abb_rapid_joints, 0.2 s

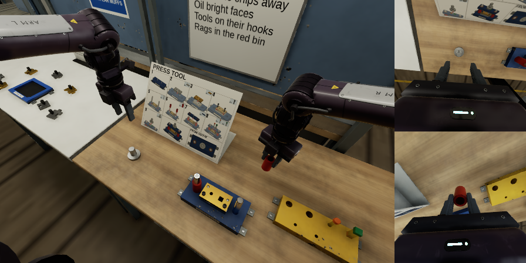R joints 103 31 -118 91 -69 10 9, 519 -164 130, 1 0 -100, -64 -77 0, 31. L joints 123 43 -137 81 -71 27 104, 553 348 223, 0 0 -100, -34 -94 0, 49. Torso joints 800. Base. Camera 134 15 668, 65 12 -75, 18 -98 0
T_ROB_R: MoveAbsJ [103.3,31.2,-117.9,91.3,-68.5,10.3,9.1], vmax, fine, tool0;
T_ROB_R: g_MoveTo 30.5;
T_ROB_L: MoveAbsJ [123.4,42.5,-136.8,81.3,-70.8,26.9,103.6], vmax, fine, tool0;
T_ROB_L: g_MoveTo 49.1;
Set_torso [799.5];
Set_base [0.0,0.0,0.0];

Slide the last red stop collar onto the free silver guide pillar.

T_ROB_R: MoveAbsJ [105.6,32.4,-114.9,101.8,-71.2,9.4,17.8], vmax, fine, tool0;
T_ROB_R: g_MoveTo 0.0;
T_ROB_L: MoveAbsJ [123.4,42.5,-136.8,81.3,-70.9,26.9,103.6], vmax, fine, tool0;
Set_base [0.1,-0.2,0.0];
